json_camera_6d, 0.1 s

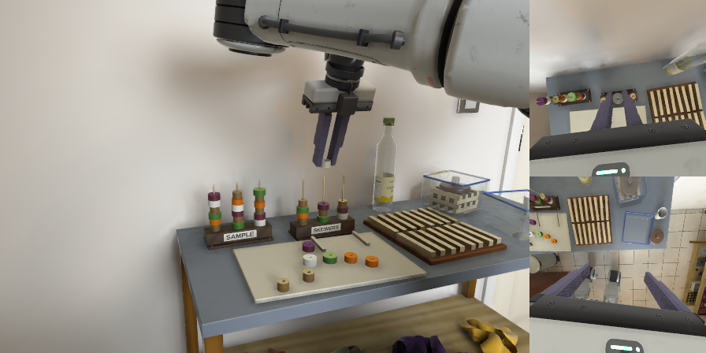R 521 -131 639, 1 96 26, 99 -4 13, 128. L 127 -38 805, -10 82 56, 95 -9 30, 22. Base. Camera 343, -1 -96 -26
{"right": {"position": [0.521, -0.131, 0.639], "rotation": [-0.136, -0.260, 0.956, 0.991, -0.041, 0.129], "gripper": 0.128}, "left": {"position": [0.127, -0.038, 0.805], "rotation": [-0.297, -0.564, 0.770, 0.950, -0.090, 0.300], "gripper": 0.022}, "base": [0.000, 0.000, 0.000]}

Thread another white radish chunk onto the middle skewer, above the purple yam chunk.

{"right": {"position": [0.521, -0.131, 0.639], "rotation": [-0.136, -0.260, 0.956, 0.991, -0.042, 0.129], "gripper": 0.128}, "left": {"position": [0.127, -0.021, 0.809], "rotation": [-0.297, -0.564, 0.770, 0.949, -0.090, 0.301], "gripper": 0.012}, "base": [0.000, 0.000, 0.000]}
